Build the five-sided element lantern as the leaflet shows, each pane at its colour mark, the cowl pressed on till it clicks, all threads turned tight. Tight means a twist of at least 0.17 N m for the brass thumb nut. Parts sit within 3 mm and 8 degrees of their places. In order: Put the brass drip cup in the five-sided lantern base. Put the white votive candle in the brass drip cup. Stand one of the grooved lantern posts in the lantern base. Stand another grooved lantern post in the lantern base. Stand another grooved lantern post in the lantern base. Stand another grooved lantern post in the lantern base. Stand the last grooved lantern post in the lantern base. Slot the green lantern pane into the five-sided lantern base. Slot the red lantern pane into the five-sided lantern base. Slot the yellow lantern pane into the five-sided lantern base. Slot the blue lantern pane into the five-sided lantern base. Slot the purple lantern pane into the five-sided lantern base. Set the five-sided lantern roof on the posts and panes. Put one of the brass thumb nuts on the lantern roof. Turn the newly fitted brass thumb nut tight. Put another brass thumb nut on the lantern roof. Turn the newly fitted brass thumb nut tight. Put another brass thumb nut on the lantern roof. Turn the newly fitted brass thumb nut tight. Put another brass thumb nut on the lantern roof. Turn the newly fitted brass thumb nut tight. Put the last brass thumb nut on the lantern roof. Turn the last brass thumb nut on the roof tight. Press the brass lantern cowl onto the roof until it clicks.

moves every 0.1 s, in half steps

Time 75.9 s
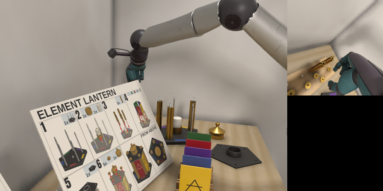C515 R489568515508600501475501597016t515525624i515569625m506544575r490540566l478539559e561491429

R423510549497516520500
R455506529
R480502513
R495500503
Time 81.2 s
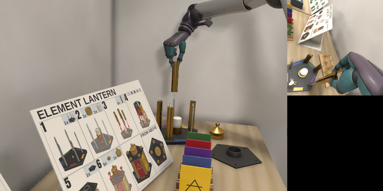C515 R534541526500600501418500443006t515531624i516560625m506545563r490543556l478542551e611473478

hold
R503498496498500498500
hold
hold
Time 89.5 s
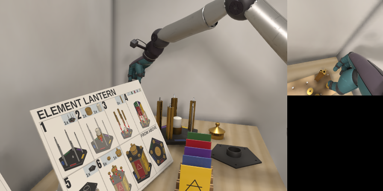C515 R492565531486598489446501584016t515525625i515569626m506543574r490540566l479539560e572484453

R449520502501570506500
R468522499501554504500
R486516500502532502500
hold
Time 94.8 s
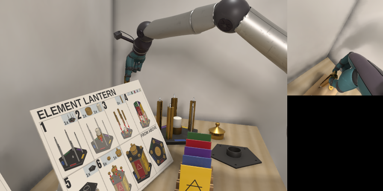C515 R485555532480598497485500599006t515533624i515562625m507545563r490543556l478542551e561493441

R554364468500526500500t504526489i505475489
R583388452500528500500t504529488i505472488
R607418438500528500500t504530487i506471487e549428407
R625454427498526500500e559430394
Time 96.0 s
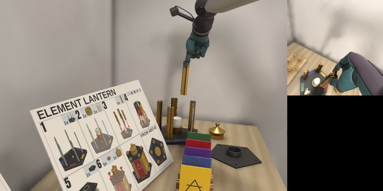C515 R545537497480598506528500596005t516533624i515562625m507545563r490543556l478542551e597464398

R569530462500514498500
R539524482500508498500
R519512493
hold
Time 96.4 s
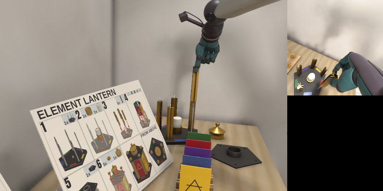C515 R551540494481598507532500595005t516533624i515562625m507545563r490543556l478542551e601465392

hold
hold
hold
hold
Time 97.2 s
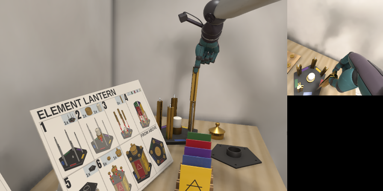C515 R551541494481598507532500595005t516533624i515562625m507545563r490543556l478542551e601465392

hold
R504500501
R502504500502502500500
R500506500
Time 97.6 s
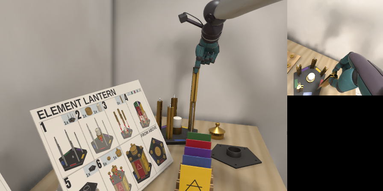C515 R551541494481598507533499595005t515533624i515562625m507545563r490543556l478542551e600465392

R500506498504502499500
R500506498
R502508500
R502508500
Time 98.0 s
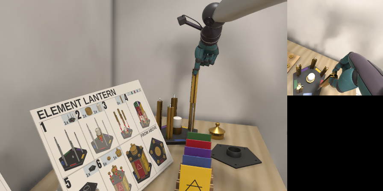C515 R550542494482598509533497594005t515533624i515562625m507545563r490543556l478542551e599467390

R504508503
R504508501
R504510501
R502512500
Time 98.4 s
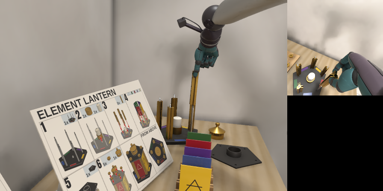C515 R551545494482598509533497594005t515533624i515562625m507545563r490543556l478542551e598467390

R502512502
R502512502
R502512502
R502512500
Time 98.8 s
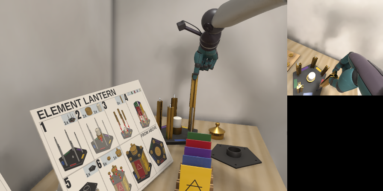C515 R550547494482598509533497594005t515533624i515562625m507545563r490543556l478542551e596468391

R502510502
R502510502
R502512502
R502510500
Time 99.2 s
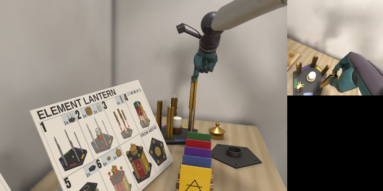C515 R550549494482598509533497594005t515533624i515562625m507545563r490543556l478542551e595468391

hold
hold
hold
hold
R502524502
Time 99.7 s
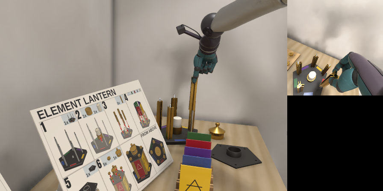C515 R550550494482598509533497594005t515533624i515562625m507545563r490543556l478542551e595469391

R502550502
R504572503
R504576503
R504578501
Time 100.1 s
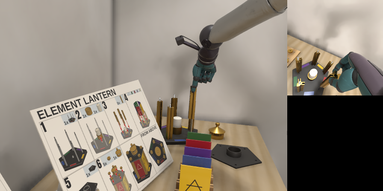C515 R550561494482598509533497594005t515533624i515562625m507545563r490543556l478542551e589472392

R504578501
R502578500
R502574502500502502500
R502558500
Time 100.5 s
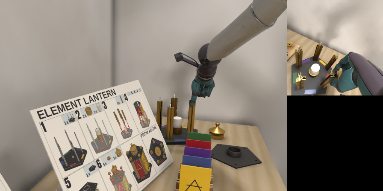C515 R550574494482598509533497594005t515533624i515562625m507545563r490543556l478542551e581477393

R504540501
R504522501
hold
hold
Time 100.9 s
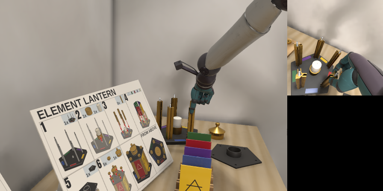C515 R550580494481598509534498594005t515533624i515562625m507545563r490543556l478542551e577480394

hold
Rt501516495i503485495
Rt499500500i500499500
Rt500498500i500502500
Rt500496500i499504500
Rt500493500i500506500m500500502r500499502l500499501
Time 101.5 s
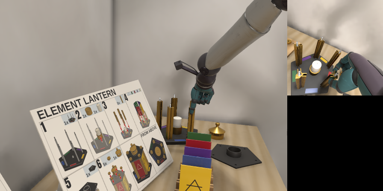C515 R550580494481598509534498594011t515529625i515565625m507545563r490543556l478541551e577480394

Rt500493500i500506500m500498506r500500504l501498505
Rt500496500i500502500m500500506r500499505l501499504
Rt500499500m500500506r500499503l501498504
Rm499500506r500497504l501499504
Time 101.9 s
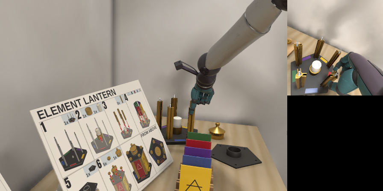C515 R550580494481598509534498594018t515524625i515569625m507544570r490542561l479539556e577480394

Rt500501500m499499504
Rm500500502r500499503l500501503
Rm500500501r500500502l500500501
Rm500500501l500500501
Rr500500501
R502494502
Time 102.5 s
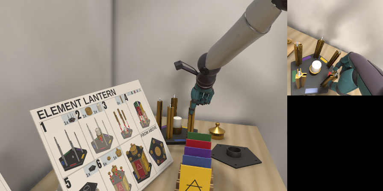C515 R550580494481598509534498594016t515525625i515569625m506543574r490540565l478539559e577480394

R502474502
R502450502
R502436500
R502438500
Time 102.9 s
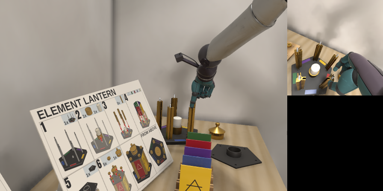C515 R550572494481598509534498594016t515525625i515569625m506543574r490540566l478539559e581477393

R502456500
hold
hold
hold
hold
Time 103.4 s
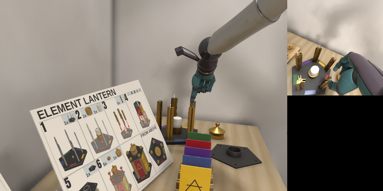C515 R550568494481598509534498594016t515525625i515569625m506543574r490540566l478539559e584475392

Rt500499500i500502500m500500501
Rt500491502i501511502m499501511
Rt500478502i501522502m499512533
Rt500470499i504529499m498541547
Rt500474496i504522497m500554537
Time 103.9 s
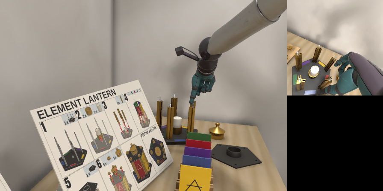C515 R550568494481598509534498594056t515504627i517592627m505557610r490540566l478539559e584475392

Ri503514497m501543515
Ri505506498m502526501
Rm501512499
Rt500499500
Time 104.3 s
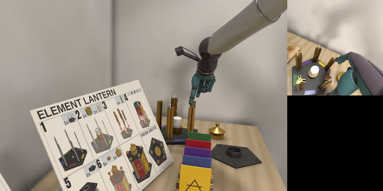C515 R550568494481598509534498594096t515489623i523603625m506605625r490540566l478539559e584475392

Rt500499500i501503499
hold
hold
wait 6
R499488480497498493500t500504501i500498500m500497500
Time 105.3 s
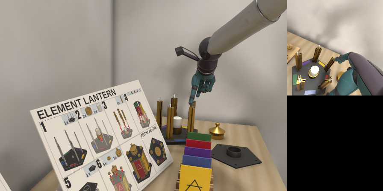C515 R550568494481598509534498594096t515488623i524604625m506606625r490540566l478539559e584475392

R495478453496496487500t500517501i500488500m500488500
R491480414495494481500t500517501m500488500
R488492383494494477500t500513500i500492499m500488500
R487506364494494477500t500513500i500490499m500488500
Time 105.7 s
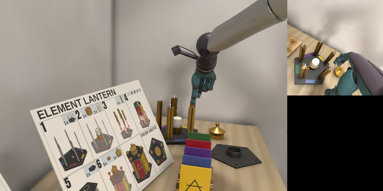C515 R549565481490599506531497595072t515505624i524591625m506593625r490540566l478539559e590475384

R486514358494496475500t500515500i500488500m500488500
R487518354494496475500t500514500i500488500m500488500
R487520354494494475500t500510500i500488500m500488500
R486518360494494477500t500509500i500488500m500488500
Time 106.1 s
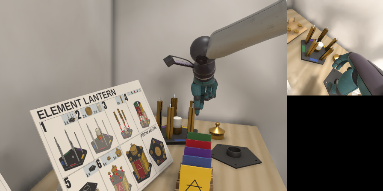C515 R547568459503600504528496596044t515520624i523578625m506579625r490540566l478539559e597480371

R489518369493494479500t500508500i500488500m500488500
R491516391495496481500t500503500i500495500m500495500
R493514414496498485500t501507498i500496499m500496499r500501499l501500499
R496508449t500503500i500496500m500495500r500500501l501500500
